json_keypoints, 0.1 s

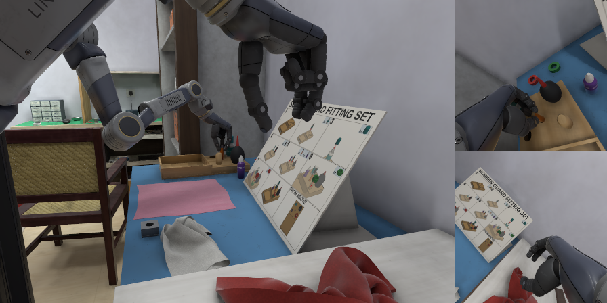R 418 -400 274, 20 4 -98, 96 17 20, 40, tips 15 19 124, 24 74 125, 6 74 125, -10 40 66, -21 39 59. L 530 308 77, 0 1 -100, -99 -17 0, 6, tips 15 -37 124, 23 -57 125, 6 -57 125, -10 -43 56, -22 -42 51. Base. Camera 250 -722 310, 28 93 -23, 96 -28 0
{"right": {"points": [394.2, -404.4, 391.6, 389.0, -405.0, 268.0, 446.6, -394.5, 280.0], "thumb": [15.0, 19.1, 124.1], "index": [23.7, 74.0, 125.2], "middle": [6.5, 73.9, 125.3], "ring": [-9.6, 40.5, 66.3], "little": [-20.9, 38.8, 59.3]}, "left": {"points": [530.4, 307.0, 197.3, 517.6, 305.6, 77.3, 542.8, 309.9, 77.3], "thumb": [15.0, -36.5, 124.2], "index": [23.3, -56.9, 125.2], "middle": [5.7, -57.2, 125.2], "ring": [-10.1, -43.0, 55.9], "little": [-22.0, -41.9, 50.9]}, "base": [0.0, 0.0, 0.000]}

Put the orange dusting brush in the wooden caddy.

{"right": {"points": [394.2, -404.3, 391.6, 389.0, -404.8, 268.0, 446.8, -394.3, 280.1], "thumb": [15.2, 19.5, 124.2], "index": [23.7, 73.4, 125.3], "middle": [6.5, 74.1, 125.4], "ring": [-9.7, 40.1, 66.1], "little": [-20.7, 38.8, 59.3]}, "left": {"points": [530.5, 306.8, 192.0, 520.5, 305.9, 72.0, 540.2, 309.3, 72.0], "thumb": [16.3, -47.1, 120.6], "index": [22.1, -51.0, 123.2], "middle": [5.6, -52.1, 123.1], "ring": [-10.4, -42.4, 56.0], "little": [-21.5, -41.5, 50.9]}, "base": [0.1, 0.0, 0.000]}
